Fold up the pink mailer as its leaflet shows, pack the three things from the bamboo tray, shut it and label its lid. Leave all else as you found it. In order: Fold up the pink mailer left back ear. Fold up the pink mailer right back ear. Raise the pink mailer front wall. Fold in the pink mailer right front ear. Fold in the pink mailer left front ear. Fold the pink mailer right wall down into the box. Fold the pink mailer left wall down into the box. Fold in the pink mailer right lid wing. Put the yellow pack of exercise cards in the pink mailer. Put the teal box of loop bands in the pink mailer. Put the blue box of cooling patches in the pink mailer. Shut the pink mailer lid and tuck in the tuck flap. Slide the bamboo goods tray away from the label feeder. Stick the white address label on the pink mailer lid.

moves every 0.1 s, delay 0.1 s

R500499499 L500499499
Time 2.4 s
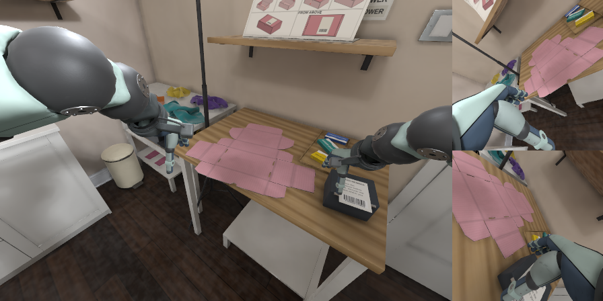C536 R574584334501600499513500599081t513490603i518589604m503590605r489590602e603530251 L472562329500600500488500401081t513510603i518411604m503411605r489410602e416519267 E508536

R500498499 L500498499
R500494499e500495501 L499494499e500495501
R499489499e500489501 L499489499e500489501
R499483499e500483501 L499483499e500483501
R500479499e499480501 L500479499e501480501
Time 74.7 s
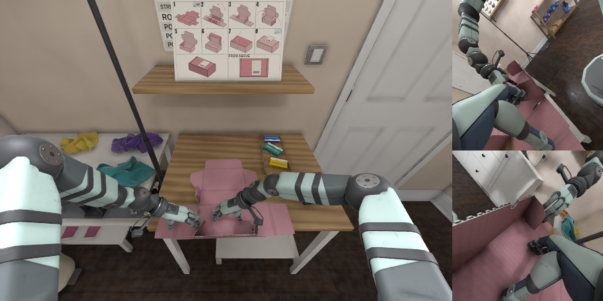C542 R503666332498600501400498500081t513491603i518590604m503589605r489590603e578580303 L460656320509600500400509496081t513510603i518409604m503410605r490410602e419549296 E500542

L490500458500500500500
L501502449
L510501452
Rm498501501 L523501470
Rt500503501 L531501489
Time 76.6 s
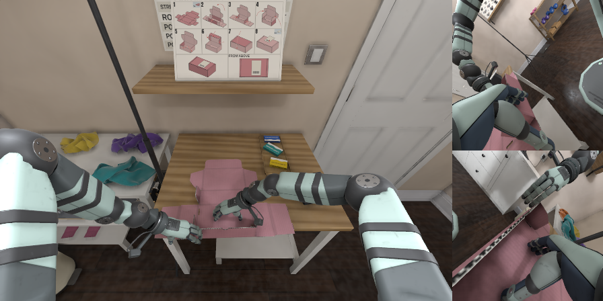C542 R503666332498600501400498500081t513491603i518590604m503590605r489590603e578580304 L465656307509600500400509497081t513510603i518412605m503410605r490409602e421545295 E500542

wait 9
Rt499503500 Lr498500500
hold
hold
hold
hold
hold
hold
hold
hold
Lr499499500
hold
Rm498501501
hold
hold
Lr498500500
Lr498501500
Rm499500501
L499499500t500499501i500502501m500502500r499502500
L496494494t500495501i500505501m500505500r500505500
L493486488t500492501i500508501m500508500r500508500
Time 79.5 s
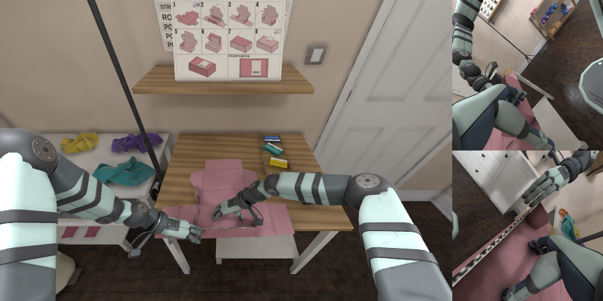C542 R503666332498600501400498500081t513491602i518590604m503590605r489590603e578580303 L465655306509600500400509497081t513509604i518414605m503412605r489412602e421544294 E500542

L493473490t500490501i500510500m500510500r500510500
L497465500t500490501i500510500m500511500r500511500
L505473521t500493500i500509499m500511500r500511500
L513486540t500496499i500510500m500511500r500511500
L514495552499500501500t500497498i500510500m500511500r500511500
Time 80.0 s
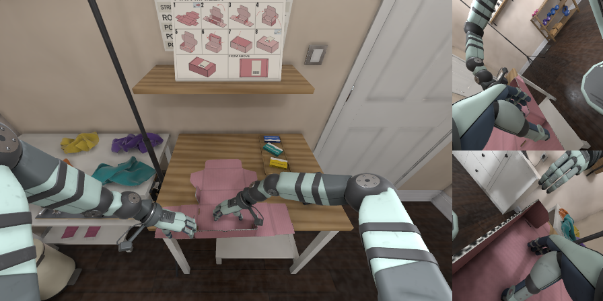C542 R503666333498600501400498500081t512491602i518590604m503590605r489590603e578580304 L465642310509600501400509496056t513496606i518428605m503427605r489427602e421534288 E500542

L511498555500500502500t500494499i500505500m500505500r500505500
L506500555500500503500t500491500i500505500m500505500r500505500
L504500554500500503500t500489500m500504500r500504500
L503501555500500503500t500494500i500506499m500504499
Rm498500501 L502502555501500503500t500501500i500501500m500501500r500501500
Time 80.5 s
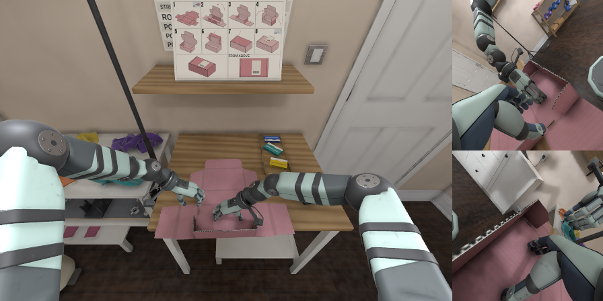C542 R503666332498600501400498500081t513491602i518590604m504590605r489590603e578580303 L469642341504600499400504497034t513485605i518439605m503438605r489437602e429545297 E500542

L502506553501500503500t500499500m500501500r500501500
L502511547501500503500t500496500i500501500
L501523531t501485498i500507499m500504499
L499532513t500498500i500499500m500501500
L499533503i500497500m500499500
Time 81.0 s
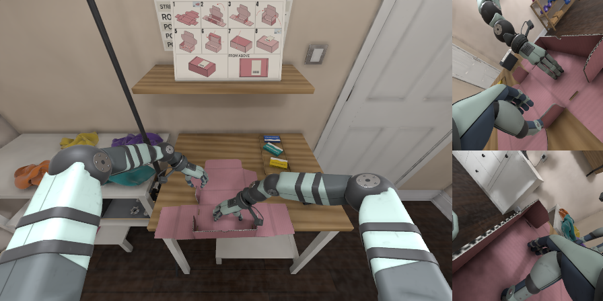C542 R503666332498600501400498500081t513491602i518590604m503590605r489590603e578580303 L470651359500600500400500497023t513477604i518443605m503440605r489438602e433564304 E500542

L499525501
Rm498499501 L500514500
hold
L499501500
hold
hold
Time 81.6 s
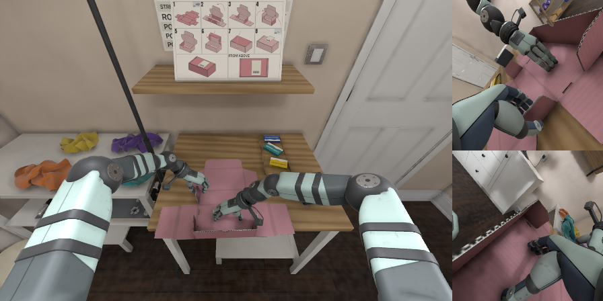C542 R503666332498600501400498500081t513491602i518590604m503590605r489590603e578580303 L470658360500600500400500497032t513483605i518438605m503438605r489438602e434570305 E500542

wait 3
Lt500496500i500503500m500503500r500504500
Lt500495500i500504500m500505500r500505500
Lt500495500i500504500r500505500
Lt500495500i500504500m500505500r500505500
Lt500496500i500504500m500505500r500505500
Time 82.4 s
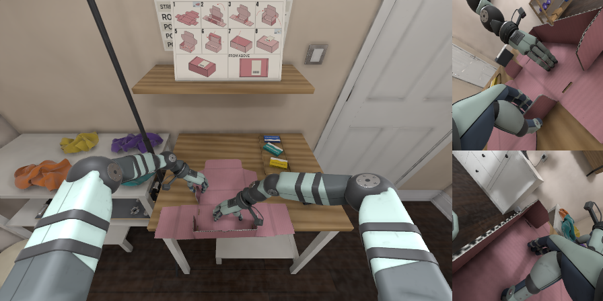C542 R503666332498600501400498500081t513491602i518590604m503590605r489590603e578580303 L470658360500600500400500497023t513478605i518442605m503443605r489443602e433570305 E500542

Lt500496500i500504500m500505500r500505500
Lt500496500i500504500m500505500r500505500
Lt500496500i500504500m500505500r500505500
Lt500496500i500504500m500505500r500505500
Lt499495500i500504500m500505500r500505500
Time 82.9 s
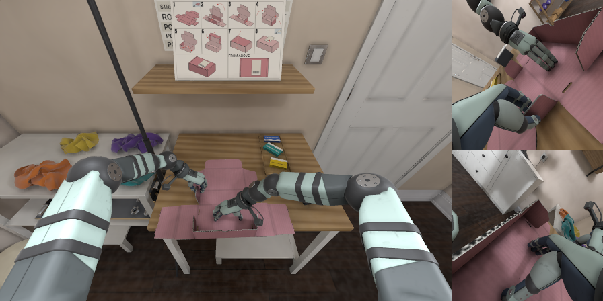C542 R503666332498600501400498500081t513491602i518590604m503590605r489590603e578580303 L470658360500600500400500497010t513472605i518448605m503450605r489451602e433570305 E500542

Lt499495500i500505500m500505500r500505500
Rm499499502 Lt500495500i500505500m500505500r500505500
Lt500495500i500505500m500504500
Lt500500499i500505500m500500499r500501500
Lt500494498i500501499m500502499r500502499
